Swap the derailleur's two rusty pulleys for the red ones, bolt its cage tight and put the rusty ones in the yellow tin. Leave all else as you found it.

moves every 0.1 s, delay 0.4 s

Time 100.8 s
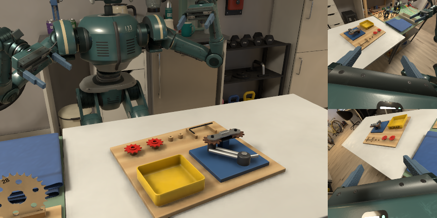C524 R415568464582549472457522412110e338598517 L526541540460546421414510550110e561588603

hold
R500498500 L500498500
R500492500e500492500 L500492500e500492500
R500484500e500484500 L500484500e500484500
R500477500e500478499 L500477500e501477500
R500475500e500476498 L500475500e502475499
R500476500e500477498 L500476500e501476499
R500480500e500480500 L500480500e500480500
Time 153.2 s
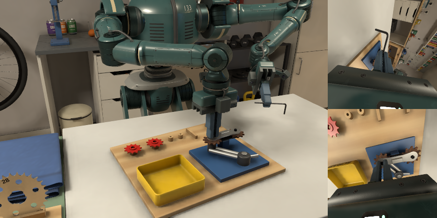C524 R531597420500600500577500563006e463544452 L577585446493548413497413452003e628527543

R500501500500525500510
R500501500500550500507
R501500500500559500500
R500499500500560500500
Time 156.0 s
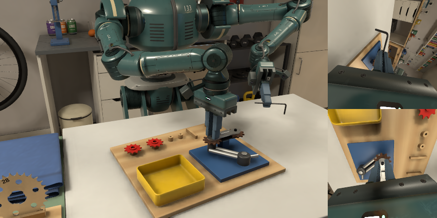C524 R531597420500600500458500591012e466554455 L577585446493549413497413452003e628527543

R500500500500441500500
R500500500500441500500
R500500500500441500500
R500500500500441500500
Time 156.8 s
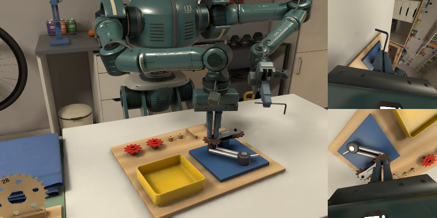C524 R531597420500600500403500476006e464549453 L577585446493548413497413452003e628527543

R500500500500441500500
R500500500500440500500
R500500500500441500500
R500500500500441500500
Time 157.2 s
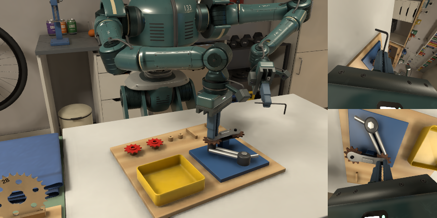C524 R531597420500600500459500409006e464548453 L577585446493548413497413452003e628527543

R500500500500441500500
R500500500500440500500
R500500500500440500500
R500500500500440500500
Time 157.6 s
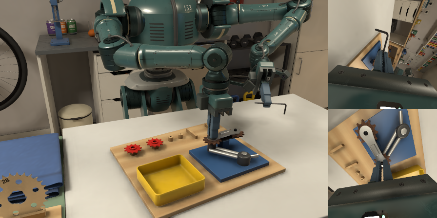C524 R531597420500600500545500411006e463546453 L577585446493549413497413452003e628527543

R500500500500440501500
R500500500500440501500
R500500500501441500500
R500500500501445500500
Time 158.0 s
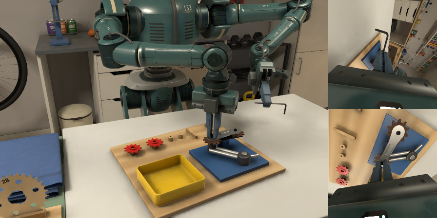C524 R531596420500600500598500480006e463544452 L577585446493548413497413452003e628527543

R500500500500466500500
R500500500500488500500
hold
hold
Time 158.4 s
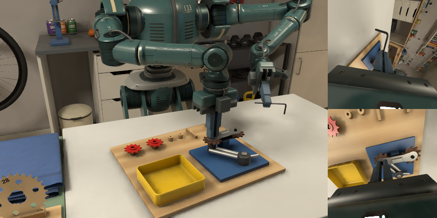C524 R531596420500600500577500564006e463543452 L577585446493548413497413452003e628527543

R500500500500525500510e499505501
R500500500500550500507
R500501500499560500500
R500501500499559500500
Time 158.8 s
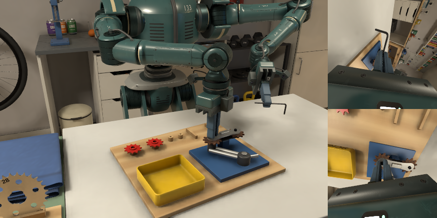C524 R531596420500600500562500578006e463543452 L577585446493548413497413452003e628527543

R500500500500559500500
R500500500500559500500
R500500500500559500500
R500500500500559500500
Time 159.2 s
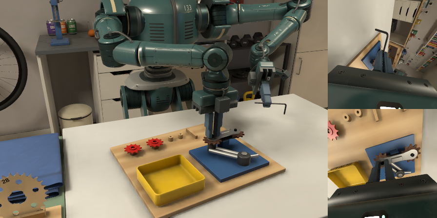C524 R531597420500600500598500519013e463545452 L577585446493548413497413452003e628527543

R500500500500559500500
R500500500500560500500e501506501
R500500500500560500500
R500500500499559500500
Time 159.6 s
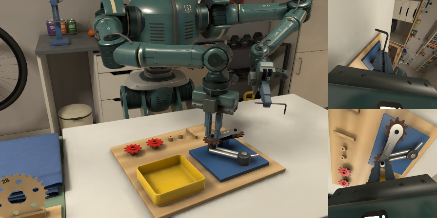C524 R531597420500600500576500435013e464545452 L577585446493548413497413452003e628527543

R501500500499559500500
R500500500500559500500
R500500500500559500500
R500500500500559500500
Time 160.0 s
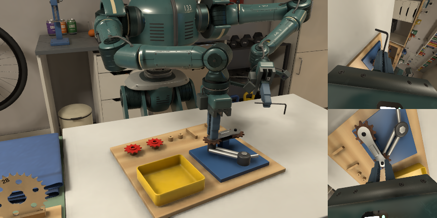C524 R531597420500600500497500400013e464548453 L577585446493549413497413452003e628527543

R500500500500560500500e502508502
R500500500500552500486
R500500500500510500500
R500500500500465500500
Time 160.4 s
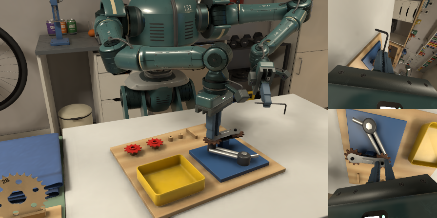C524 R531597420500600500420500440013e464549453 L577585446493548413497413452003e628527543

R500500500500445500500
R500500500500441500500
R500500500500441500500
R500500500500441500500
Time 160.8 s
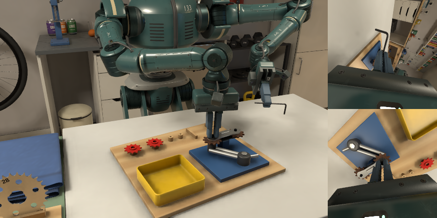C524 R531597420500600500403500475007e465550453 L577585446493549413497413452003e628527543

R500500500500441500500
R500500500500439500500
R500500500500441500500
R500500500500441500500
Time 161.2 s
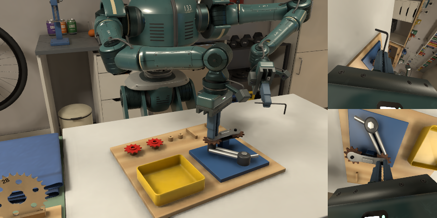C524 R531597420500600500458500409007e464548453 L577585446493548413497413452003e628527543

R500500500500441500500
R500500500500441500500
R500500500500441500500
R500500500501440500500
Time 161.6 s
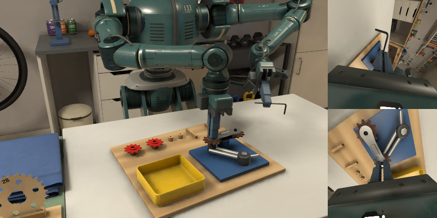C524 R531597420500600500546500411007e464546452 L577585446493548413497413452003e628527543

R500500500500441500500
R500500500500440500500
R500500500500441500500
R500500500500445500500
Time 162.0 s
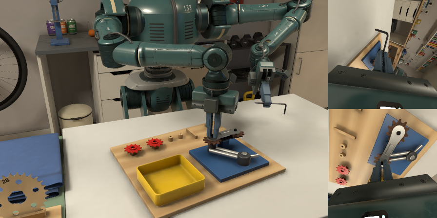C524 R531596420500600500598500480007e463544452 L577585446493548413497413452003e628527543

R500498499500466500500
R500497499
R500498500e501502500
R500499500500500500500e501502500
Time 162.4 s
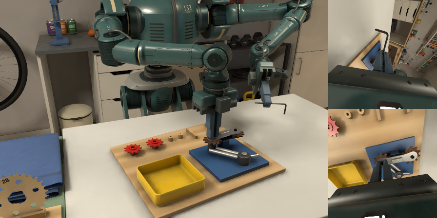C524 R531596420500600500577500564007e463543452 L577585446493548413497413452003e628527543

Re501502500
R500500500
hold
R500499500
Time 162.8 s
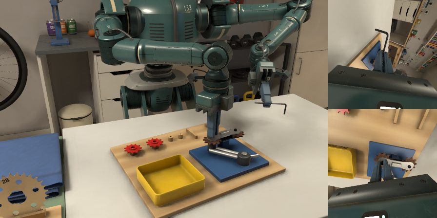C524 R531596420500600500563500578007e463543452 L577585446493548413497413452003e628527543

R500494500
R499489501500502500500
R491490507500514500500
R483495513500528501500
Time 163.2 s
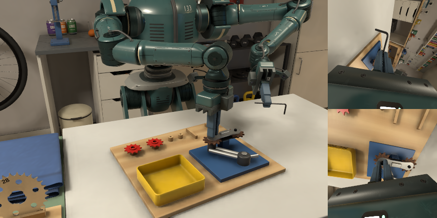C524 R531596420500600500563500578007e463543452 L577585446493549413497413452003e628527543

R478498517500540501500
R477500518500548500500
R478500518500551500500
R479500517501552500500
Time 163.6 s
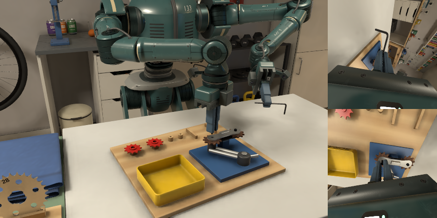C524 R529592422500600500573500568007e458542451 L577585446493548413497413452003e628527543

R479501517501552500500
R479502516500552500500
R480503516500552500500
R480506516501552500500e480511504
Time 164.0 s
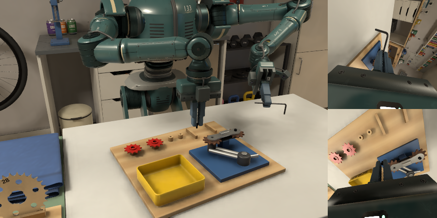C524 R519592429500600499600500503007e446544450 L577585446493548413497413452003e628527543

R480511516501551501500e479515506
R482516514500549501500
R488519509500542500500
R494520505500532500500
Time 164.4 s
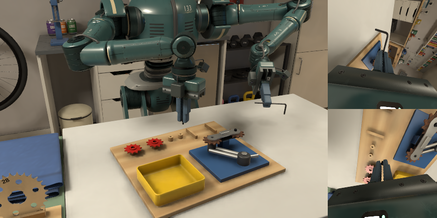C524 R510593436500600500572500431007e435548452 L577585446493548413497413452003e628527543

R498514502500519500500
R500507501500508500500
hold
hold
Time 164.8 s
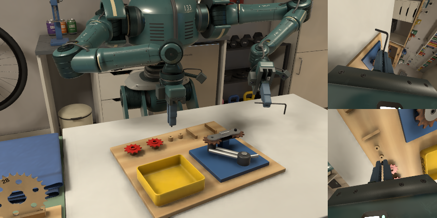C524 R503600441500600500514500401007e429554454 L577585446493548413497413452003e628527543

R500500500500500500500
hold
hold
R500504499
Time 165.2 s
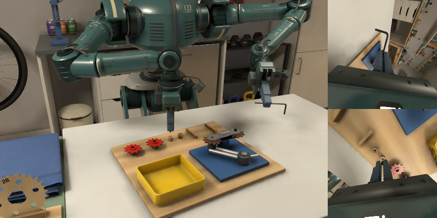C524 R503603442500600500502500400007e429555454 L577585446493548413497413452003e628527543

R501508499
R501508499
R501505500
R500504500
R499504500
R499504500
R500503500
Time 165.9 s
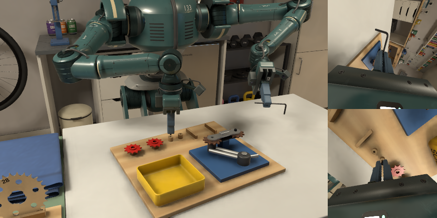C524 R503605441500600500502500400007e429556455 L577585446493549413497413452003e628527543

R500502500
hold
hold
hold
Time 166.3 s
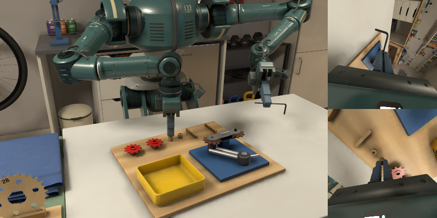C524 R503607441500600500502500400007e429557455 L577585446493548413497413452003e628527543

R500502500
R500505500500500500510
R500504500500500500506
hold
hold
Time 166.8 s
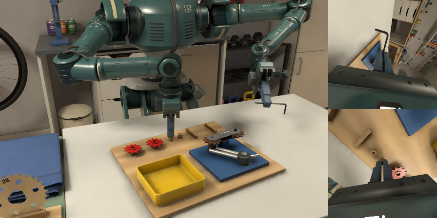C524 R503608441500600500502500400007e429557455 L577585446493548413497413452003e628527543

R500499500
R500494500
R500488500500503500500
R502480499500514500500
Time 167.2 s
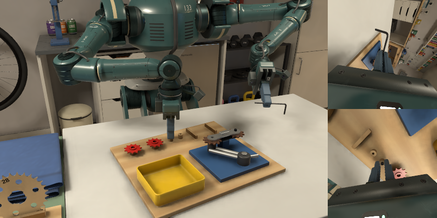C524 R503609441500600500502500400013e429558455 L577585446493548413497413452003e628527543

R506475498500527500500
R513474496500539501500
R519476494500546501500
R523482494499549500500e524486493
